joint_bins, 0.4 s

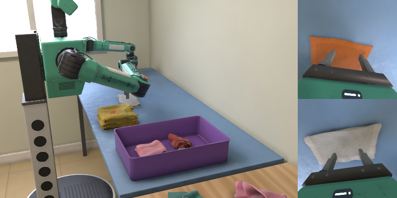R joints 64 -8 -83 85 62 -98 96, 452 195 49, 0 -1 -100, -12 -99 1, 72. L joints 73 62 -81 52 87 -81 -101, 625 683 64, -1 0 -100, -100 0 1, 78. Torso joints 633. Base. Camera -58 -1732 740, 31 89 -34, 94 -33 -2

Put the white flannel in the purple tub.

126 128 127 127 127 130 127 168 128 128 128 128 128 128 128 180 128 128 128 128
